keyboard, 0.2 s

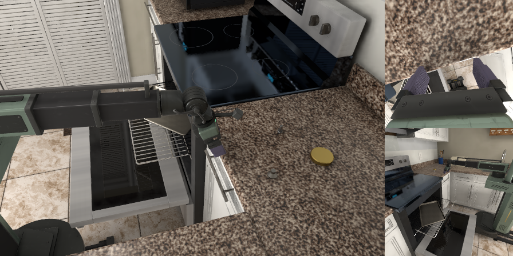R 79 705 696, 39 92 5, 12 0 -99, 94. Base. Camera 1054, 0 68 73, 100 0 0

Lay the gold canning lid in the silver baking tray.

> r21
